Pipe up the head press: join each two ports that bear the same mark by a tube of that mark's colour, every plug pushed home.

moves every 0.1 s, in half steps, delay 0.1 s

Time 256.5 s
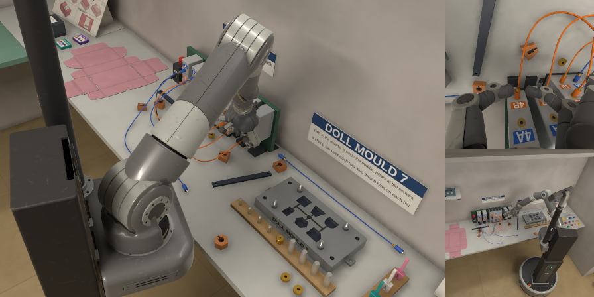C541 R530747550508595530436482574020t500478658i530625657m500520660r470625657e516607462

R458484466497512500500
R456490465497518500500
R455492468498522501500
R461496469497526500500
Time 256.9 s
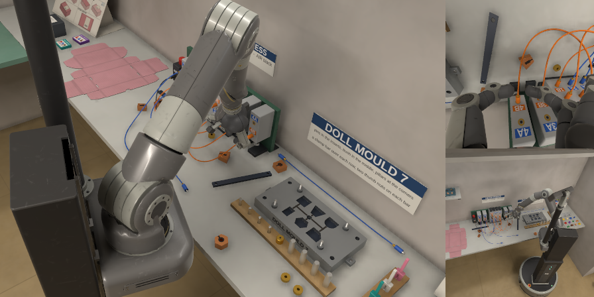C541 R521743543511595528444483581020t500478658i530625657m500520660r470625657e505599463

R466500473497532500500
R465504478497536500500
R465506478497536500500
R468508479497536500500
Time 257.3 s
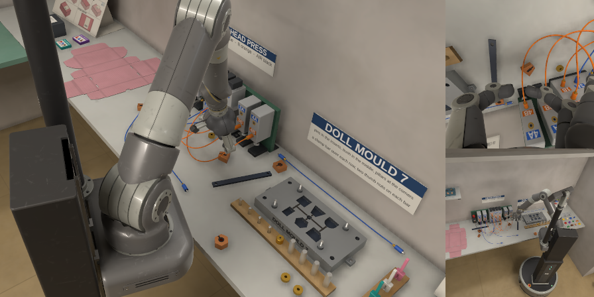C541 R513744537517596523466484593020t500478658i530625657m500520660r470625657e490596467

R468508479497538500500
R468508479496538501500
R468508479496538501500
R470510479498538501500
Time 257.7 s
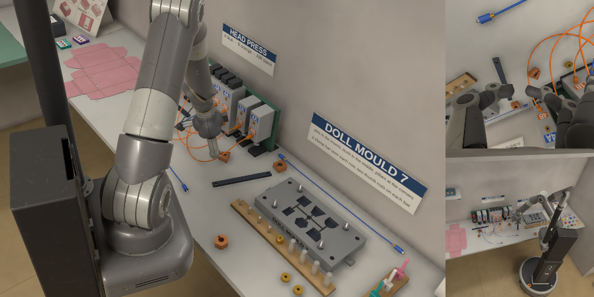C541 R506745533522596515494486599020t500478658i530625657m500520660r470625657e478596470

R469510481498538501500
R469508481497538502500e474506509
R469508481497538502500e477506509
R469510478498538501500e474506509
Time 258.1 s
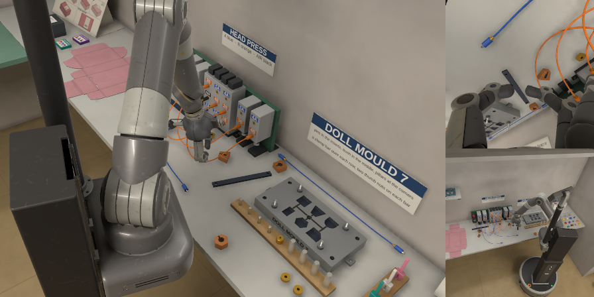C541 R500747528524597507524487596020t500478658i530625657m500520660r470625657e471597472

R469510478498536501500
R468512479497536502500
R470512479497536502500
R470514479498536501500
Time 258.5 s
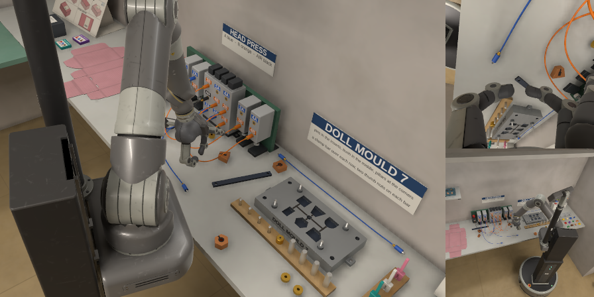C541 R493750523524597498550489586020t500478658i530625657m500520660r470625657e467598474

R470514479498534501500
R473518480500530503500
R476520483500526503500
R478520484498522501500
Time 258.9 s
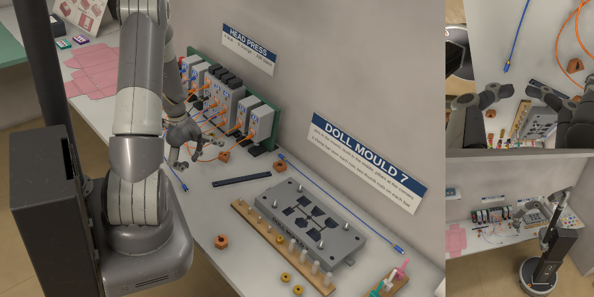C541 R486754519521597492570490571020t500478658i530625657m500520660r470625657e463601476

R481520487498518501500
R489512491
R498504497501502502500
hold
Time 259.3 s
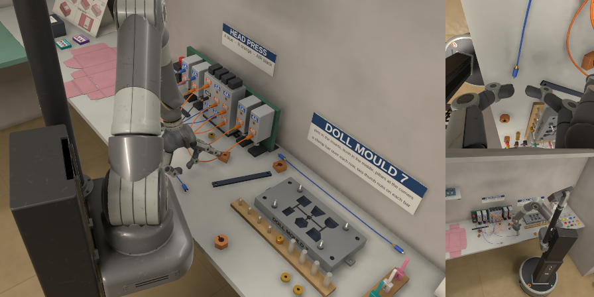C541 R483757516520597489577491563020t500478658i530625657m500520660r470625657e462602477

R500498500500500500500
hold
hold
R498534501
